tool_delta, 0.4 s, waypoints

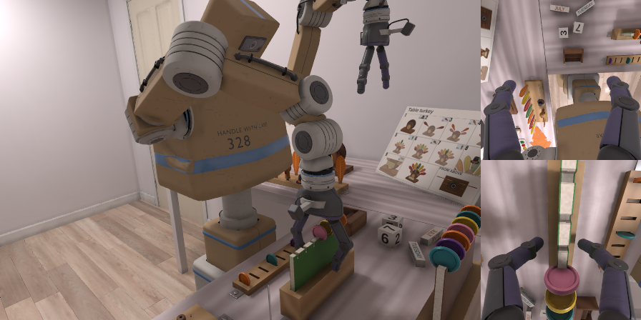R 127 346 541, 0 100 0, -70 0 71, 49, tips 0 -33 146, 0 32 147. L 339 41 818, 0 100 0, -71 0 -70, 126, tips 0 75 146, 0 -74 147. Base. Camera 424, -2 25 97, 100 8 0

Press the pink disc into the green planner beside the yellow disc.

R497501443500500500500t500500500i500501500 L498500499500500500500 B500500500
